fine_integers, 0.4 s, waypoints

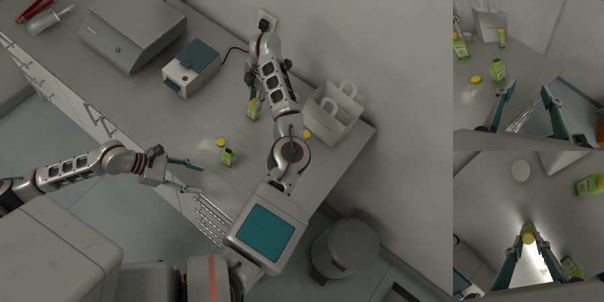R 692 -473 111, 0 0 -100, -92 -39 0, 30. L 417 -256 103, -12 -87 -49, -99 14 0, 64. Camera -13 -268 1175, 44 -7 -90, -9 -100 4
69246,-47310,11123,26199,-17301,28,2968,41694,-25600,10293,14466,-16561,8476,6410

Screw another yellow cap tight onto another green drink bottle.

69235,-47318,10765,26212,-17299,38,1885,41694,-25599,10294,14467,-16561,8477,6410
